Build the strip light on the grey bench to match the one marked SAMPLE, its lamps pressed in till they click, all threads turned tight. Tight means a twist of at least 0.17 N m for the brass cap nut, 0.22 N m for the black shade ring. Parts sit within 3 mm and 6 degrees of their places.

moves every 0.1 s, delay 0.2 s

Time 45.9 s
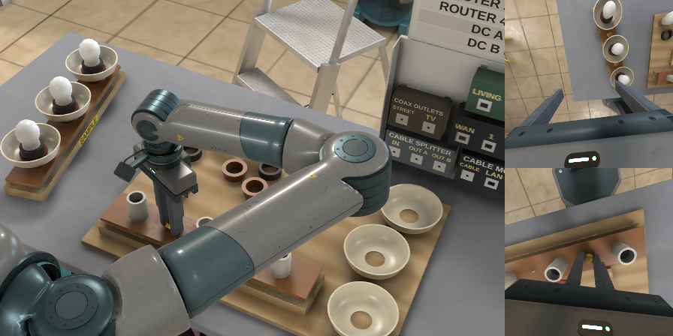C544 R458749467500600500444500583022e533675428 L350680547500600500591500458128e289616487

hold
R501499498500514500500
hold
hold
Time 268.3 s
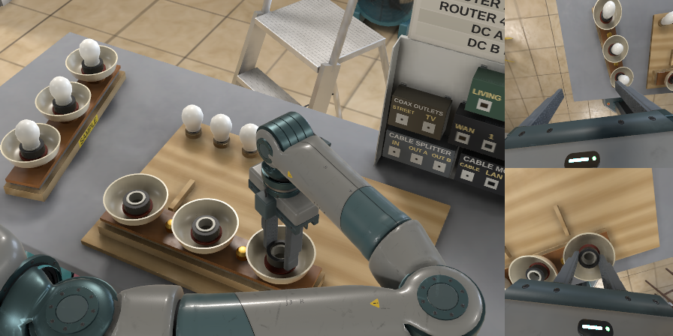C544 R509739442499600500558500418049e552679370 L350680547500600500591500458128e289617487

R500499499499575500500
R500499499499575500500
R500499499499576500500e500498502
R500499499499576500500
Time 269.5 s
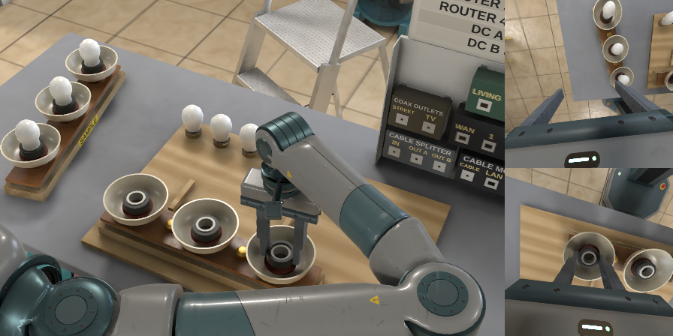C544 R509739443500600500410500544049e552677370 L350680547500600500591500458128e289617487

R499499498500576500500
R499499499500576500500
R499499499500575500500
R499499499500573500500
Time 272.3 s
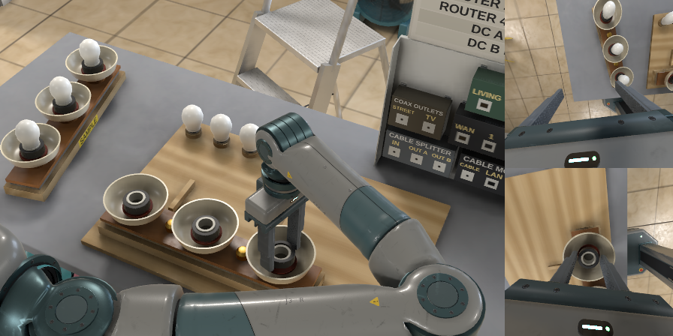C544 R509740443500600500439500421057e552678370 L350680547500600500591500458128e289617487

R499499499500425500500e500500502
R499499499500425500500
R499500499500425500500
R500499500500425500500
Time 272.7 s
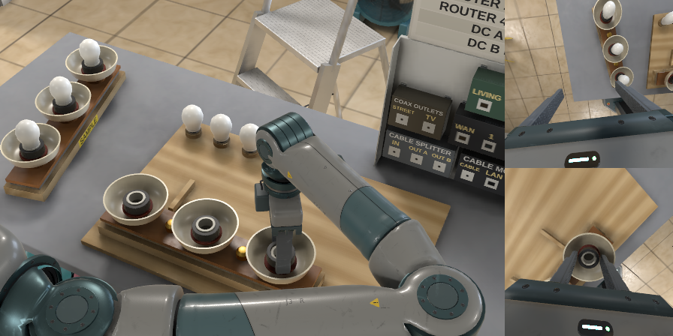C544 R509740442500600500518500402057e552678370 L350680547500600500591500458128e289617487

R500499500500425500500
R500499499500424500500e500501502
R499499499500425500500
R499499499500435500500
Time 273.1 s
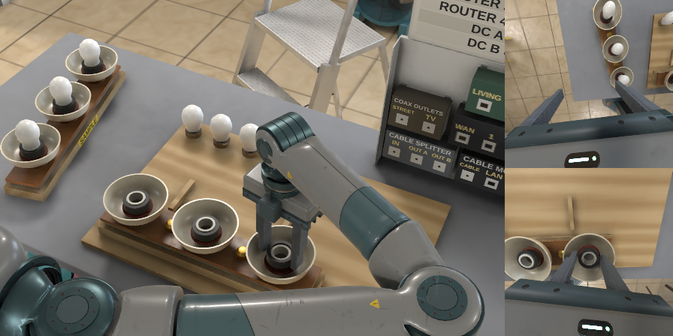C544 R509740443500600500580500440057e552679370 L350680547500600500591500458128e289617487

R499500499500449500480
R500500499500485500500
R500499499500524500500e500497500
R499500499500554500500
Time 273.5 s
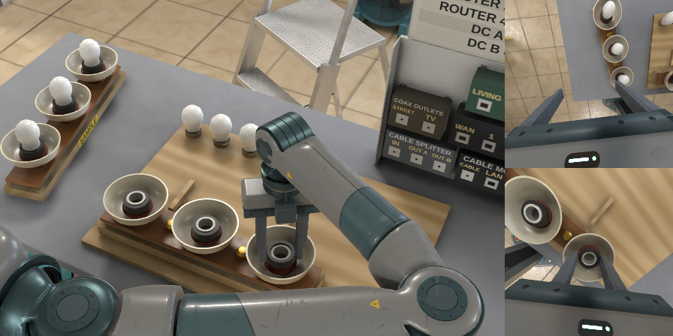C544 R509740443500600500599500515048e552680370 L350680547500600500591500458128e289617487

R499500499500569500500
R499500499500574500500
R499500499500575500500e500499501
R499500499500576500500
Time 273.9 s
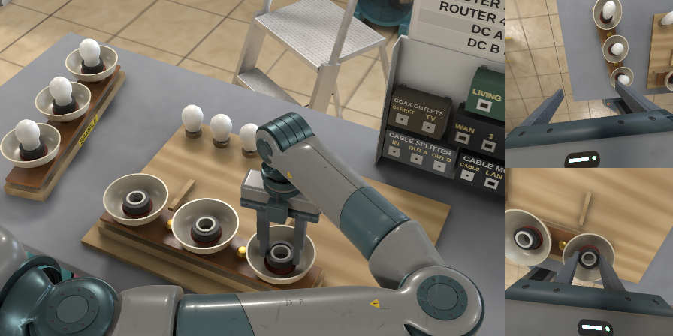C544 R509740443500600500592500461048e552679370 L350680547500600500591500458128e289617487

R499500499500576500500
R499500499500576500500e500496500
R499500499500576500500
R499500499500576500500
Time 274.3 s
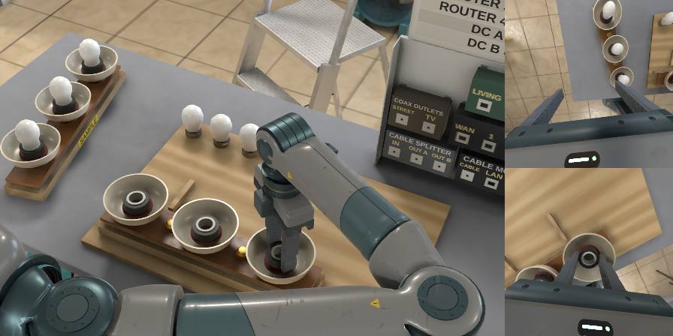C544 R509740443500600500531500405048e552679370 L350680547500600500591500458128e289617487

R499500499500576500500
R499500499500576500500
R499500499500576500500e500497501
R499500499500576500500
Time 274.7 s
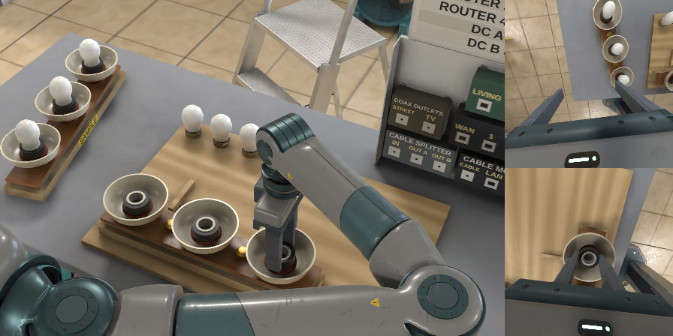C544 R509740443500600500449500414048e552678369 L350680547500600500591500458128e289617487

R499500499500575500500
R499500499500575500500
R499500499500576500500e500499502
R499500499500576500500
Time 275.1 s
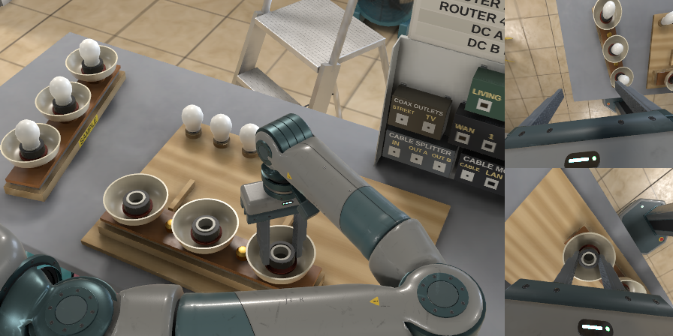C544 R509740443500600500402500482048e552678369 L350680547500600500591500458128e289617487

R499500499500576500500
R499500499500576500500e500498502
R499500499500576500500
R499500499500576500500
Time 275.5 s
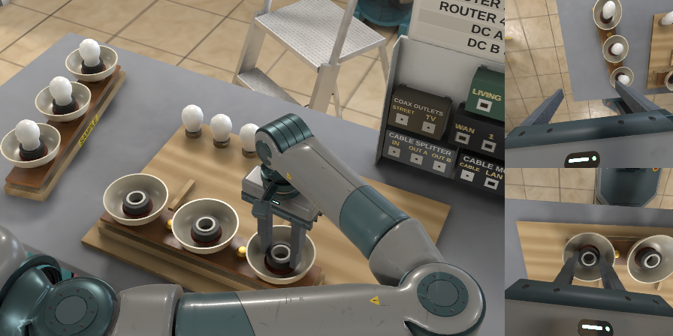C544 R509740443500600500422500562048e552677370 L350680547500600500591500458128e289617487

R499500499500576500500e500496501
R499500499500576500500
R499500499500574500500
R499500499500556500500
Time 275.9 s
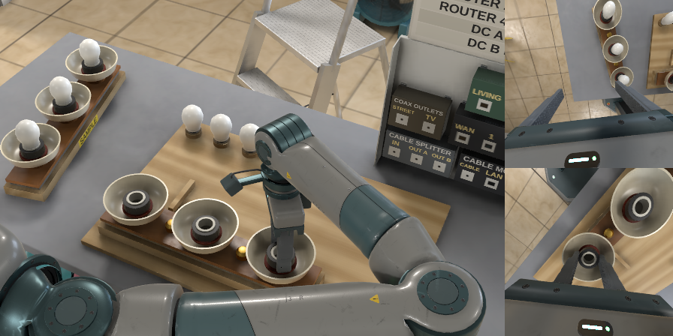C544 R509740443500600500496500600048e552677370 L350680547500600500591500458128e289617487

R499499499500533500500
hold
R499499499500505500500
hold
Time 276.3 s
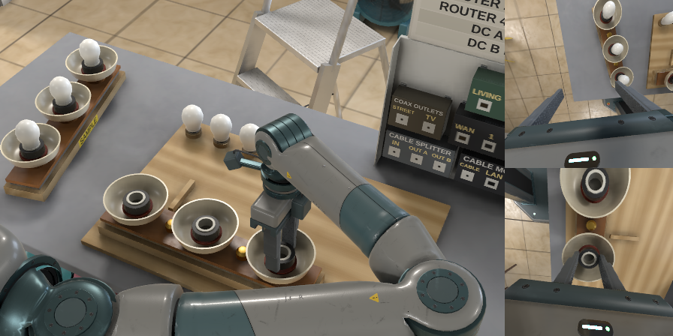C544 R509740443500600500551500586048e552676370 L350680547500600500591500458128e289617487

hold
hold
R499499499500477500510
R499499499500453500509e500498501
R499499499500434500500
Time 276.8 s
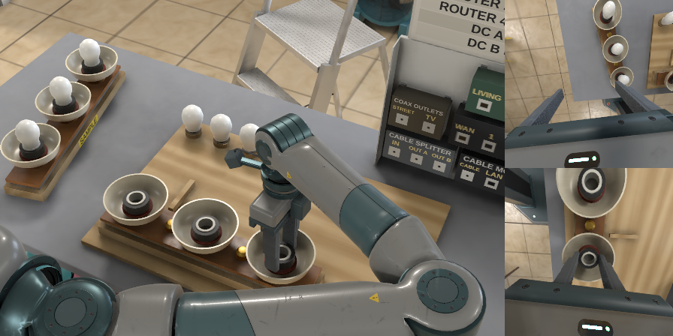C544 R509740443500600500554500584048e552676370 L350680547500600500591500458128e289617487

R500499500500428500500
R500499499500426500500
R500500499500425500500
R500500499500425500500e500501501
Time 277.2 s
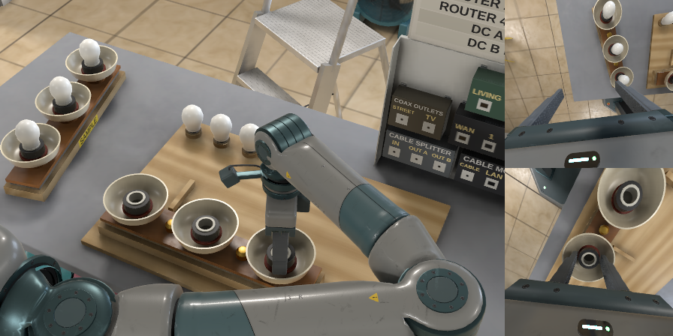C544 R509740442500600500496500600057e552676370 L350680547500600500591500458128e289617487

R499500499500424500500
R499499500500424500500
R499499499500424501500
R499499499500425501500e500502501
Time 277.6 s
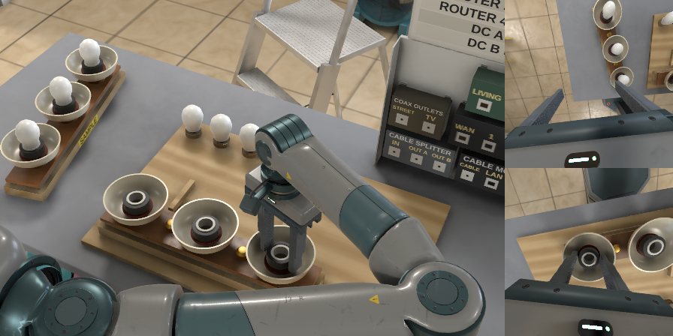C544 R509740442500600500423500563057e552677370 L350680547500600500591500458128e289617487

R500499499500425501500
R500499499500425500500
R500499499500425500500e500501502
R499499499500425500500
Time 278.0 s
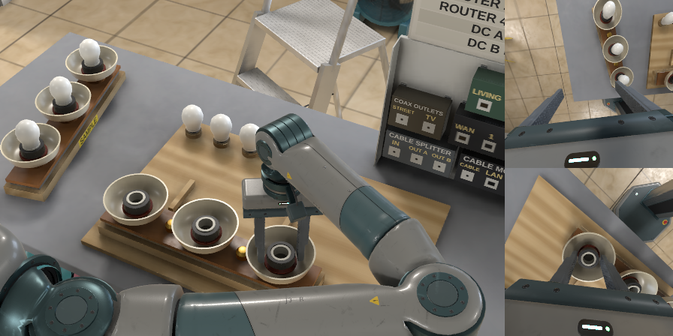C544 R509740443500600500400500494057e552678370 L350680547500600500591500458128e289617487

R499499499500424500500
R499499499500424500500e500501502
R499499499500424501500
R499499499500425501500
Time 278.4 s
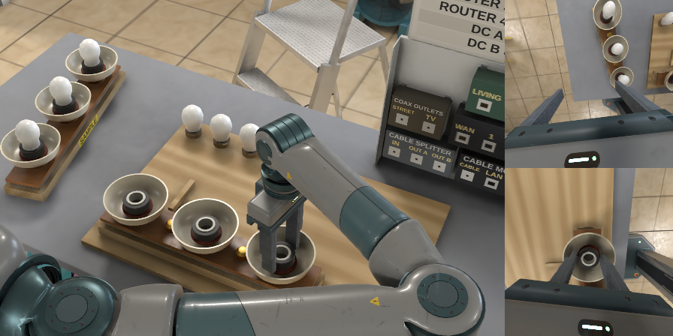C544 R509740443500600500447500415057e552678370 L350680547500600500591500458128e289617487

R500499499500425500500e500502502
R500500499500425500500
R500500499500425500500
R499499500500425500500e500500503
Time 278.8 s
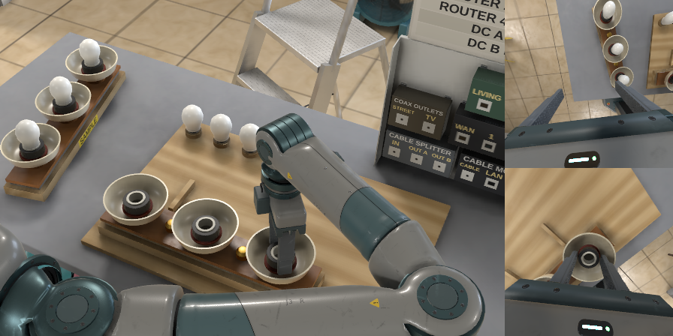C544 R509740442500600500519500402057e552679370 L350680547500600500591500458128e289617487

R499499500500424500500
R499499499500425500500
R500499499500435500500
R500499499500449500480
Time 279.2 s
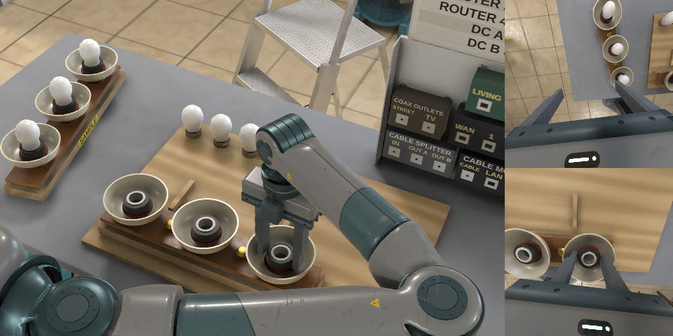C544 R509740443500600500591500458057e552679370 L350680547500600500591500458128e289617487

R500499499500485500500e500498501
R500499499500524500500
R499499499500554500500
R499499499500569500500
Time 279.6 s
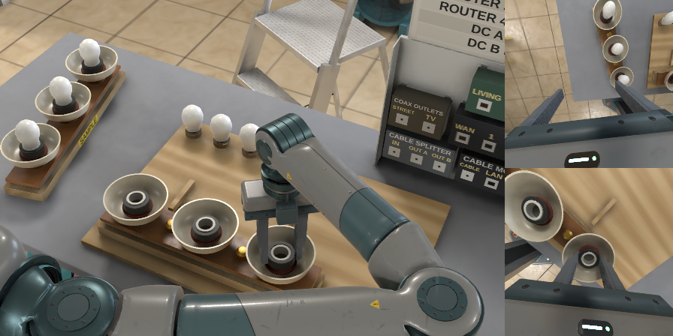C544 R509740443500600500599500516048e552680370 L350680547500600500591500458128e289617487

R499499499500574500500e500497500
R499499499500575500500
R499499499500576500500
R499499499500576500500
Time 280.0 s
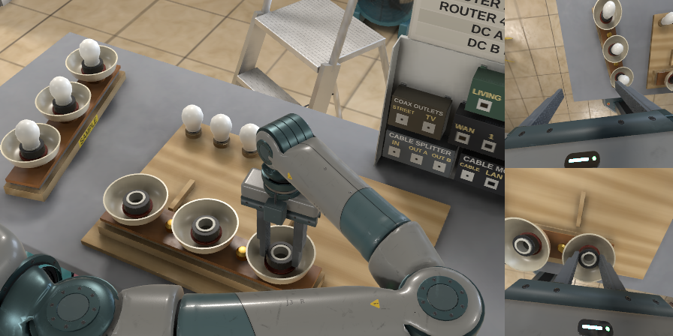C544 R509740443500600500588500452048e552679370 L350680547500600500591500458128e289617487

R499499499500576500500e499498503
R499499499500576500500
R499499499500576500500
R499499499500576500500e499497503
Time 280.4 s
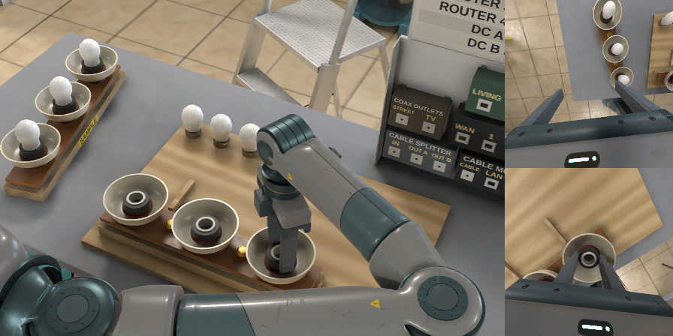C544 R509740443499600500521500402048e552679370 L350680547500600500591500458128e289617487

R499499499500576500500
R499499499500575500500
R499499499499575500500
R499499499499576500500e500497503
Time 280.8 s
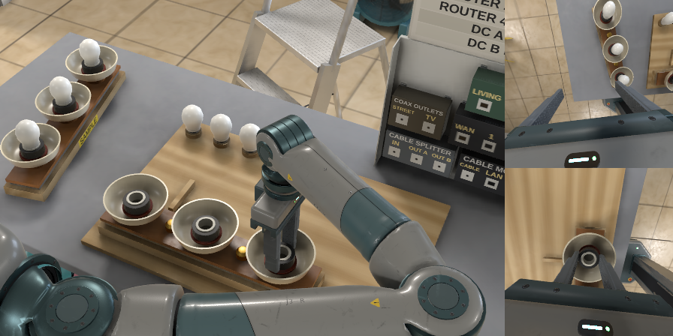C544 R509741443500600501440500420048e552678369 L350680547500600500591500458128e289616487

R499499499500576500500
R499499499500576500500
R499499499500576500500
R499499499500576500500e500498502
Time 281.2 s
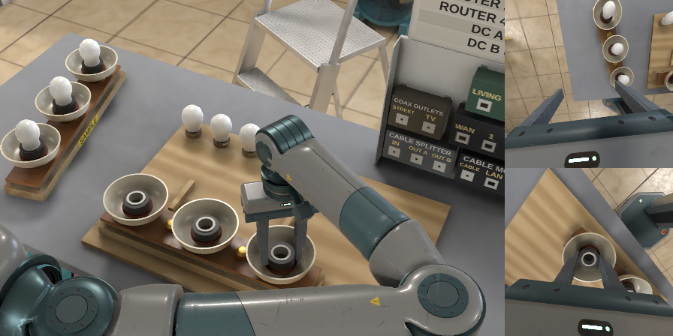C544 R509741443500600500400500492048e552678369 L350680547500600500591500458128e289617487

R499499499500576500500
R499499499500576500500
R499499499500576500500e500496501
R499499499500576500500
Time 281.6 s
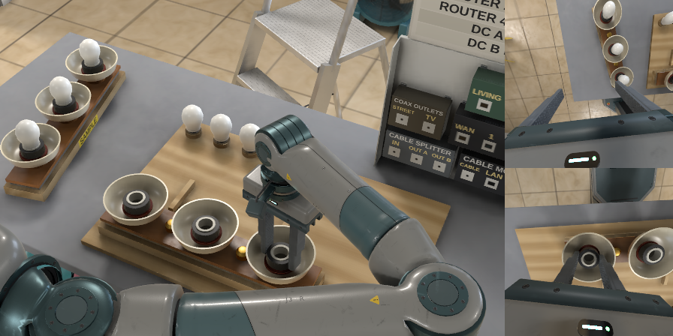C544 R509741443500600500421500562048e552677370 L350680547500600500591500458128e289617487

R499499499500576500500
R499499499500574500500
R499499499500556500500
R499499499500533500500
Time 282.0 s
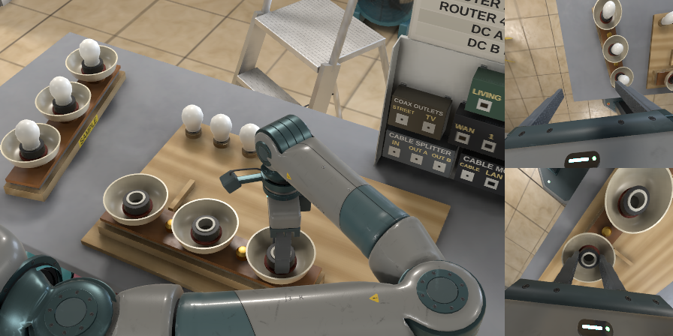C544 R509741443500600500495500600048e552676370 L350680547500600500591500458128e289617487

hold
R499499499500505500500
hold
hold
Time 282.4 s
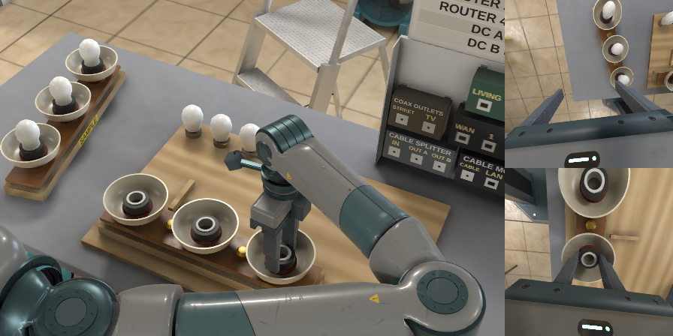C544 R509741443500600500552500585048e552677370 L350680547500600500591500458128e289617487

hold
R499499499500478500510e500499502
R499499499500455500509
R499499499500437500500
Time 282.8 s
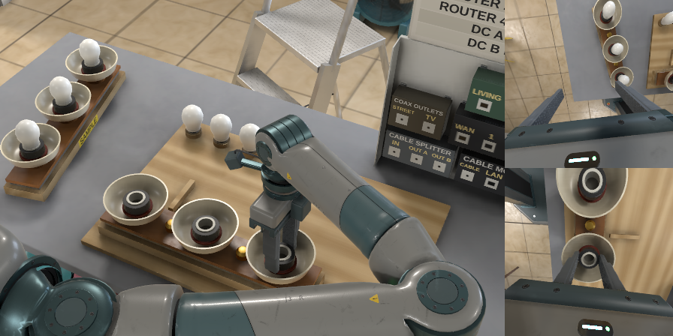C544 R509741443500600500553500585048e552677370 L350680547500600500591500458128e289617487

R500499499500431500500e500500501
R500499500501429500500
R500499500501428500500
R499499499500428500500
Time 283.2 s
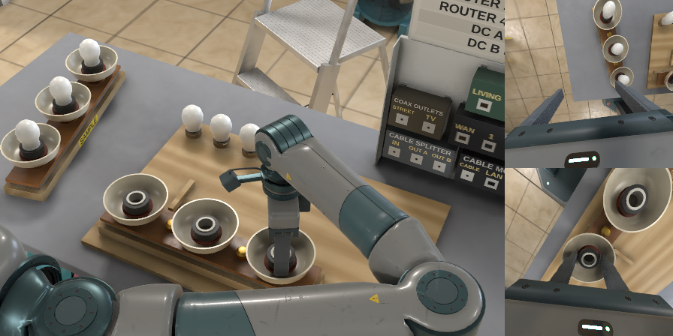C544 R509741442500600500488500599057e552677370 L350680547500600500591500458128e289617487

R499499499500428500500e500501502
R499499499500428500500
R500499499500428500500
R500500499500428500500e500501501
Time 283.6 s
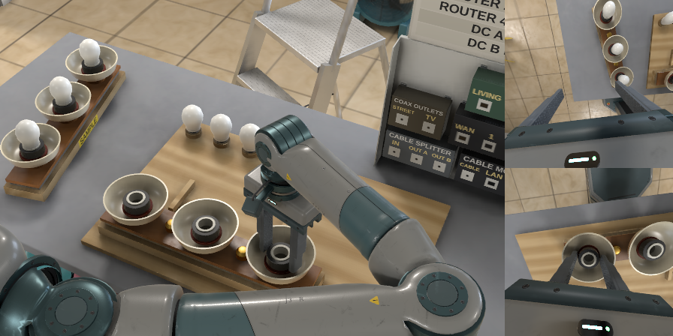C544 R509741443500600500420500560057e552678370 L350680547500600500591500458128e289617487

R499500499500428500500
R499499499500428500500
R499499499500428501500
R500499499500428501500e500500500
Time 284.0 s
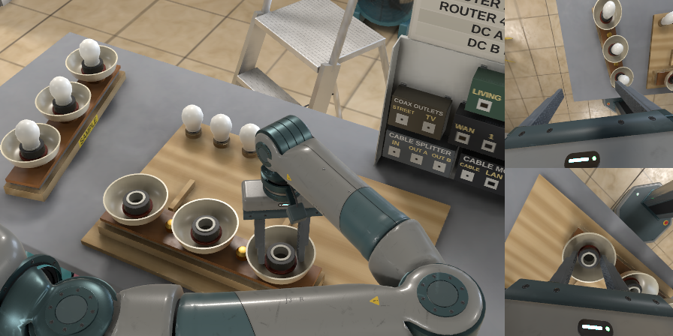C544 R509741443500600500401500483057e552678370 L350680547500600500591500458128e289617487

R500499499500428500500
R500499499500428500500
R499499499500428500500
R499499499500428500500e500500502
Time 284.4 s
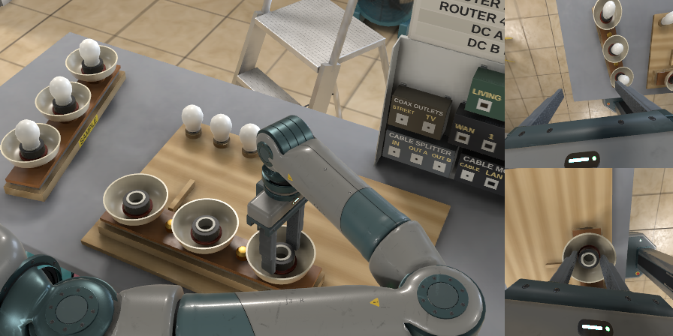C544 R509741442500600500445500417057e552678369 L350680547500600500591500458128e289617487

R499499499500430500500
R499499499500440500500
R500499499500456500480
R500499499500494500500
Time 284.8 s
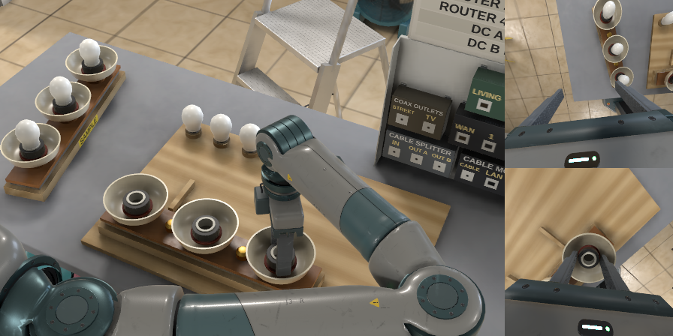C544 R509741442500600500521500402057e552679370 L350680547500600500591500458128e289617487

R500499500500531500500
R500500499500559500500e500497500
R500500499500571500500
R500500499500575500500
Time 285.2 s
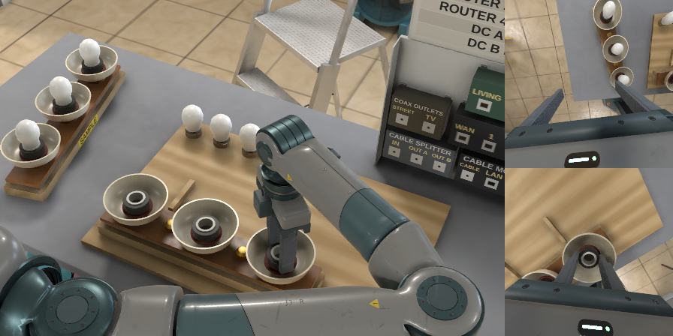C544 R509741443500600500524500403048e552679370 L350680547500600500591500458128e289617487

R500500499500576500500
R500500499500577500500e499498503
R500500499500577500500
R500500499500577500500
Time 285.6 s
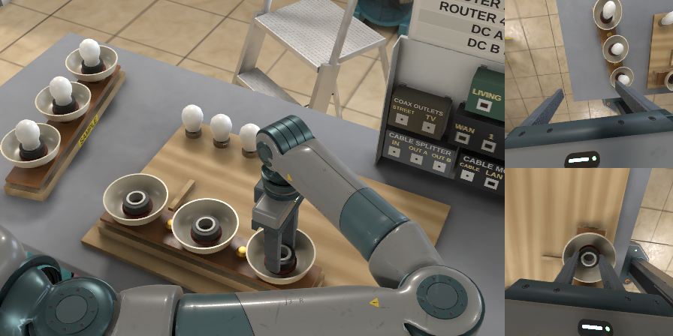C544 R509741443500600500454500411048e552679369 L350680547500600500591500458128e289617487

R500500499500576500500
R500500499500576500500e500497501
R499500499500574500500
R499500499500564500500
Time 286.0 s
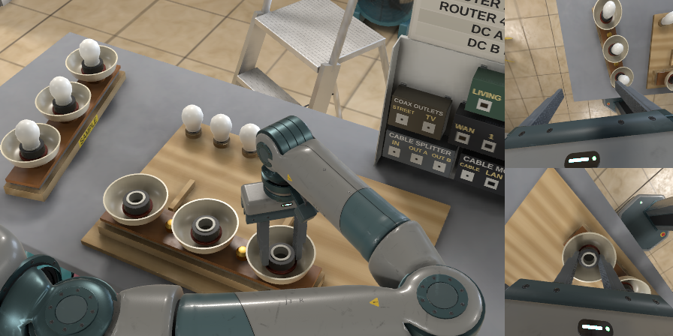C544 R509741443500600501401500488048e552678369 L350680547500600500591500458128e289617487

R499500499500553500500
R499499499500544500500
R499499499500539500500
R499499499500537500500
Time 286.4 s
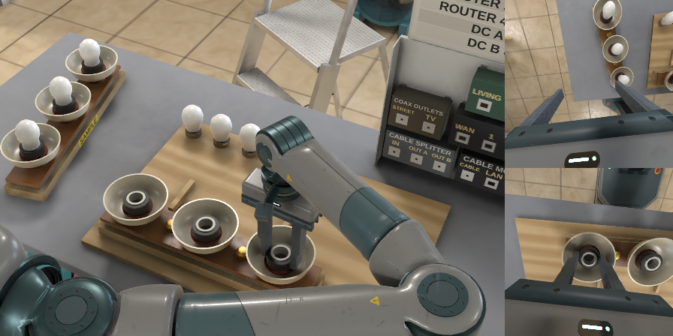C544 R509741443500600501414500550048e552677369 L350680547500600500591500458128e289617487

R499499499500537500500e500496501
R499499499500537500500
R499499499500499500500
hold
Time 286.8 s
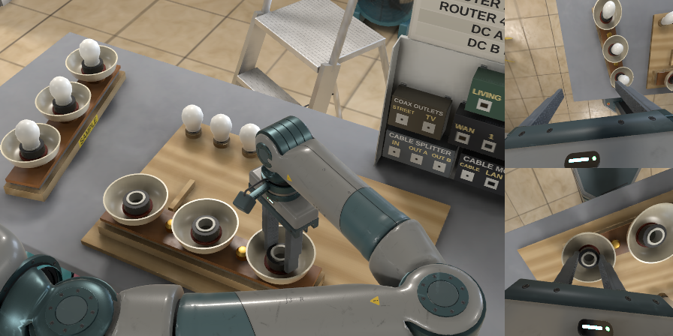C544 R509741443500600500446500584048e552678369 L350680547500600500591500458128e289617487

hold
hold
hold
R499499499500500500500
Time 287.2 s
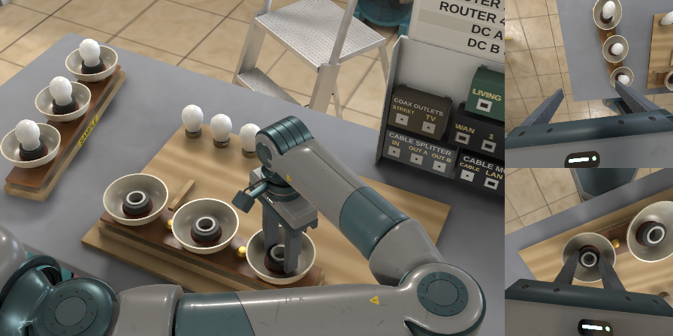C544 R509741443500600500444500583048e552677369 L350680547500600500591500458128e289617487

R499499499500502500500
R499499499500504500500
R499499499500505500500
hold
hold
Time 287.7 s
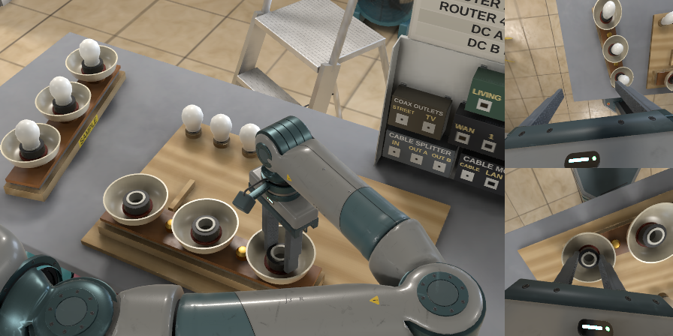C544 R509741443500600500443500582048e552677369 L350680547500600500591500458128e289617487

hold
hold
R499499499500502500511
hold
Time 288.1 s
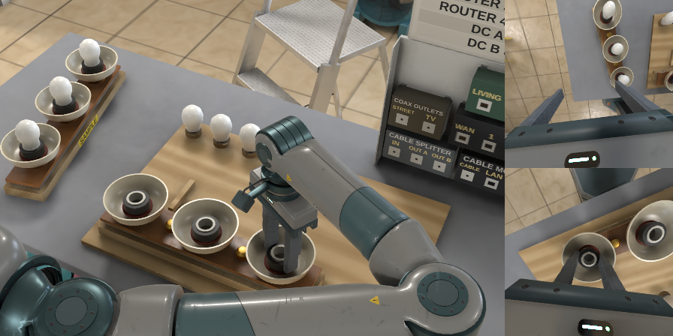C544 R509741443500600500445500584048e552677369 L350680547500600500591500458128e289617487

hold
hold
R500495500500496500500
R500487500500489500500
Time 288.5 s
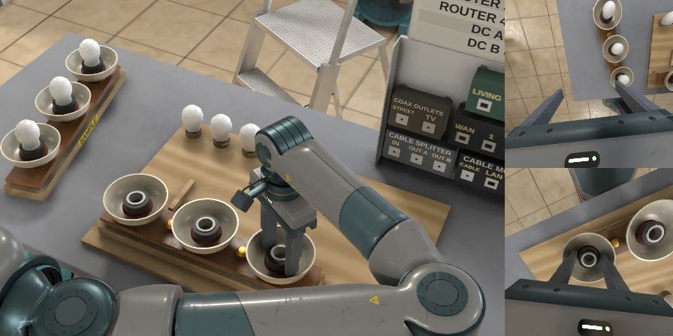C544 R509741443500600500446500584059e552677369 L350680547500600500591500458128e289617487

R499480501500479500500
R498475503500470500500
R495475513500464500500
R490480530500461500500
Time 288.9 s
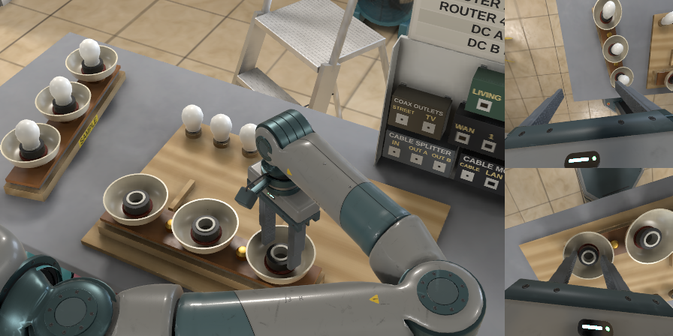C544 R509737443500600500435500576059e552676370 L350680547500600500591500458128e289617487

R484486548500460500500
R479493564500460500500
R476497574500459500503e483494579
R474500579500459500500e477494582
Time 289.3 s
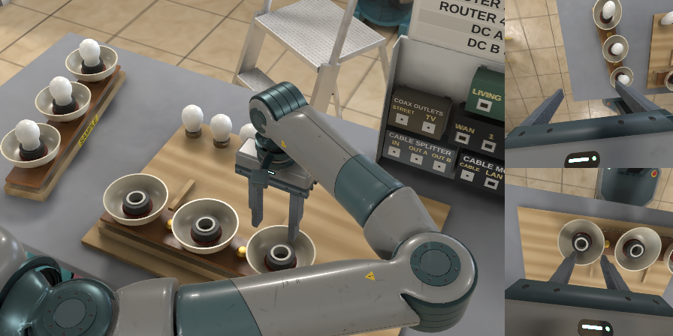C544 R506731453500600500409500541059e551674379 L350680547500600500591500458128e289617487

R473502581501459500500
R473504581501460500500
R474505581501460500500
R474506581501459500500
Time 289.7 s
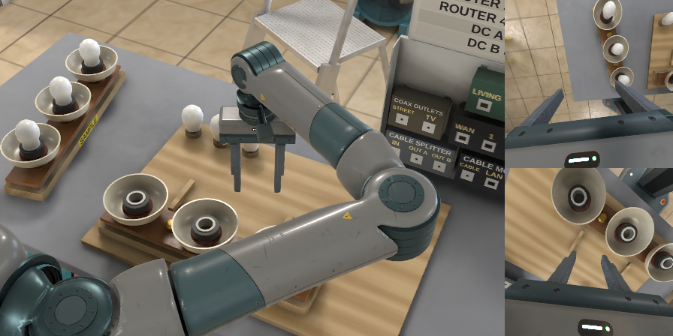C544 R497731479499600499400499496062e545672405 L350680547500600500591500458128e289617487

R474507581501459500500
R474508581502459500500
R475508580502460500500
R476508577502460500500
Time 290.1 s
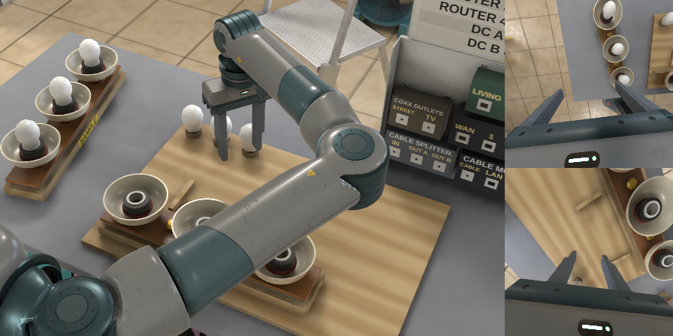C544 R489733506499600498412498452062e532673429 L350680547500600500591500458128e289617487

R479508568502462499500
R483507555502466499500
R488505539502473499500
R494503524502482500500
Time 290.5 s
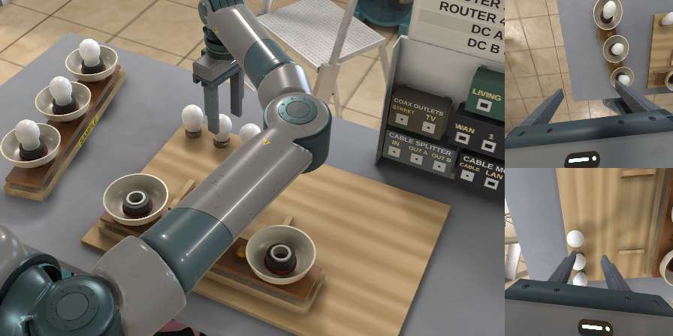C544 R481736530499600498442498419062e513675449 L349680548500600500591500458128e289617487

R498501512
hold
hold
hold
